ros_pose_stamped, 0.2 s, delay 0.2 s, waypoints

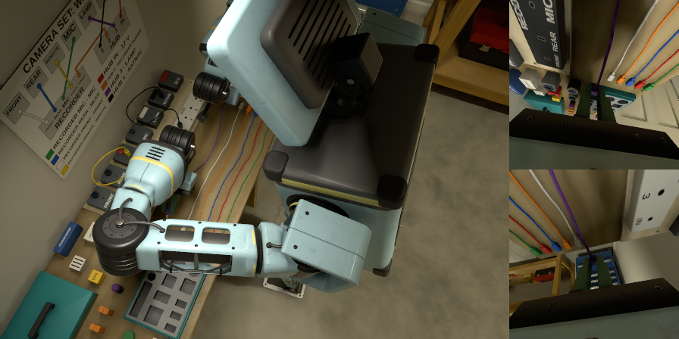R 382 -197 84, 1 -54 -84, 100 0 1, 12. L 389 201 85, -1 54 -84, -100 -5 -2, 12. Base. Camera 74 460 1113, 13 -40 -91, -93 -36 3
right_pose: {position: {x: 0.3824, y: -0.1973, z: 0.0836}, orientation: {x: 0.680, y: 0.677, z: -0.197, w: 0.202}}
right_gripper: {position: 0.0119}
left_pose: {position: {x: 0.3891, y: 0.2014, z: 0.0848}, orientation: {x: -0.698, y: 0.657, z: 0.199, w: 0.202}}
left_gripper: {position: 0.0119}
base: {forward: 0.0000, left: 0.0000, turn_left: 0.000}

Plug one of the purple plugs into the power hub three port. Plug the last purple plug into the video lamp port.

right_pose: {position: {x: 0.4020, y: -0.1831, z: 0.1615}, orientation: {x: 0.702, y: 0.700, z: -0.094, w: 0.092}}
right_gripper: {position: 0.0000}
left_pose: {position: {x: 0.4256, y: 0.1497, z: 0.1625}, orientation: {x: -0.738, y: 0.661, z: 0.083, w: 0.106}}
left_gripper: {position: 0.0000}
